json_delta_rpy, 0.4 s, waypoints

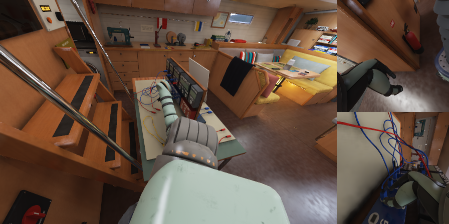R 220 -807 929, -54 -40 -74, 59 -80 0, 13, tips 13 21 105, 13 56 105, 6 38 60. L 130 338 538, 0 0 -100, -99 17 0, 13, tips 13 -21 105, 13 -57 105, 5 -37 62. Base. Head -72 40. Camera 61 -82 1415, 17 -73 -66, -95 -30 8

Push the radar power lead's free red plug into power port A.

{"right": {"position": {"x": 22.6, "y": 57.9, "z": 29.2}, "rotation": {"roll": 0.0, "pitch": 0.3, "yaw": 0.0}, "grip": 0.15, "thumb": {"thumb_x": -0.2, "thumb_y": 0.1, "thumb_z": 0.0}, "index": {"index_x": -0.1, "index_y": 0.7, "index_z": 0.0}, "middle": {"middle_x": 0.0, "middle_y": -1.1, "middle_z": 1.5}}, "left": {"position": {"x": 0.0, "y": 0.8, "z": -0.4}, "rotation": {"roll": 0.2, "pitch": 0.2, "yaw": 0.5}, "grip": 0.17, "thumb": {"thumb_x": -0.4, "thumb_y": 0.2, "thumb_z": 0.0}, "index": {"index_x": 0.8, "index_y": -0.6, "index_z": 0.0}, "middle": {"middle_x": -0.1, "middle_y": -0.1, "middle_z": 0.2}}, "base": {"forward": -0.1, "left": -0.1, "turn_left": -0.1}}
